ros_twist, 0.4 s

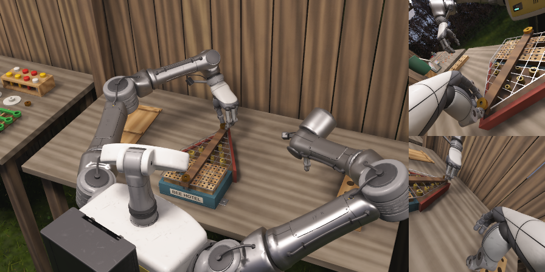R 620 -129 172, 0 0 -100, 85 53 -1, 60, tips 12 13 134, 26 89 136, 7 89 135, -11 43 71. L 706 241 107, 1 -1 -100, 22 97 0, 12, tips 16 -36 133, 26 -70 135, 7 -59 132, -12 -46 60. Base. Camera -511 -679 1188, 61 52 -60, 62 -79 -4

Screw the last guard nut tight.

right_twist: {linear: {x: -0.001, y: -0.002, z: 0.001}, angular: {x: 0.00, y: 0.00, z: 0.00}}
right_gripper: {position: 0.060}
right_thumb: {thumb_x: 0.000, thumb_y: 0.000, thumb_z: 0.000}
right_index: {index_x: 0.000, index_y: 0.000, index_z: 0.000}
right_middle: {middle_x: 0.000, middle_y: 0.000, middle_z: 0.000}
right_ring: {ring_x: 0.000, ring_y: 0.000, ring_z: 0.000}
left_twist: {linear: {x: 0.000, y: -0.001, z: 0.002}, angular: {x: 0.00, y: 0.00, z: -1.26}}
left_gripper: {position: 0.000}
left_thumb: {thumb_x: 0.007, thumb_y: 0.008, thumb_z: 0.008}
left_index: {index_x: 0.002, index_y: -0.013, index_z: 0.006}
left_middle: {middle_x: -0.002, middle_y: 0.001, middle_z: 0.000}
left_ring: {ring_x: 0.000, ring_y: 0.000, ring_z: 0.000}
cmd_vel: {linear: {x: -0.001, y: 0.000}, angular: {z: 0.001}}
